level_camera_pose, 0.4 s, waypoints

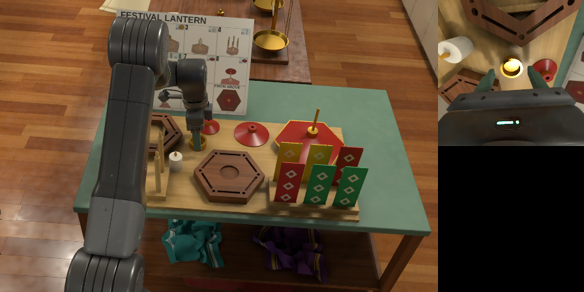R -3 987 1020, 9 100 -1, 4 0 100, 72. Base. Camera 1039, 4 71 71, 100 -6 0
R499747505509600499504500600072 B500500500

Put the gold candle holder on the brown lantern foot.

R499751505509600500504500600032
